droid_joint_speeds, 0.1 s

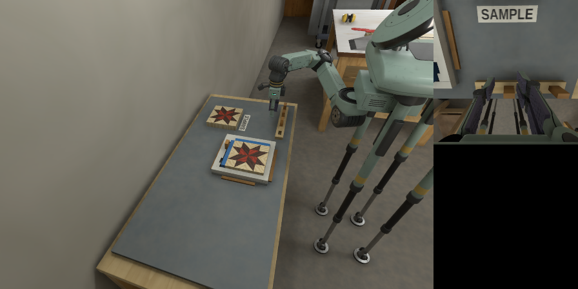R joints 70 106 -62 125 -61 101 62, 564 -17 963, 1 1 -100, 0 -100 -1, 43. Torso joints 585. Base. Camera 479 987 1647, 28 -68 -68, -94 -32 -7

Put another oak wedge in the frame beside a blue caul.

[0.98, 0.01, 0.04, 0.36, 0.09, -0.17, -0.65, 0.64, 0.009, 0.000, 0.000, 0.00]
